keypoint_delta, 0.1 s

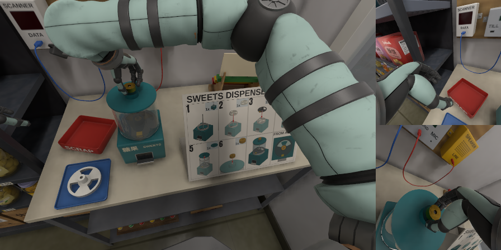R -147 284 384, 0 100 0, 38 0 92, 33, tips 13 16 104, 18 61 105, 4 62 105. L -370 283 255, 25 82 51, 90 -1 -44, 46, tips 13 -10 105, 18 -68 105, 3 -69 105. Base. Head -19 42. Camera 569, 3 75 66, 100 -4 0

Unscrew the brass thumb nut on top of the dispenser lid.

R500500500503500507497500492t500504500i500495500m500495500 L500500500500500500500500500t500499499i500499500m500500500 B500500500 E501500
